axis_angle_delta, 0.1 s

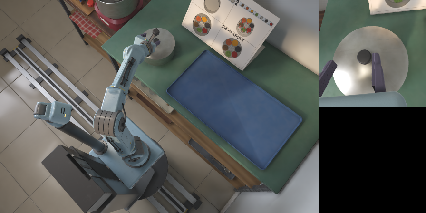R 507 217 122, 82 12 -56, 15 -99 1, 72. Base. Camera 54 -316 1166, 20 27 -94, 69 -73 -6

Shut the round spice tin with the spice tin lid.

position: -3.2 -0.6 3.1; rotation: 0.36 0.90 0.24 0.2
base: 0.0 0.0 0.0
